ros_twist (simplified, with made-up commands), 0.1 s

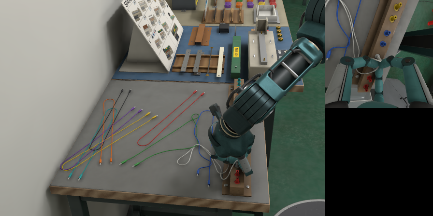R 374 219 29, -24 -33 -91, -97 14 20, 1, tips 0 -10 134, 7 4 135, -8 5 134. Base. Camera 411 978 677, 16 -83 -54, -99 -16 -6

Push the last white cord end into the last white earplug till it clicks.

twist: {linear: {x: 0.004, y: 0.024, z: -0.001}, angular: {x: 0.00, y: 0.00, z: 0.00}}
gripper: {position: 0.000}
thumb: {thumb_x: 0.000, thumb_y: 0.000, thumb_z: 0.000}
index: {index_x: 0.000, index_y: 0.000, index_z: 0.000}
middle: {middle_x: 0.000, middle_y: 0.000, middle_z: 0.000}
cmd_vel: {linear: {x: 0.000, y: 0.000}, angular: {z: 0.00}}
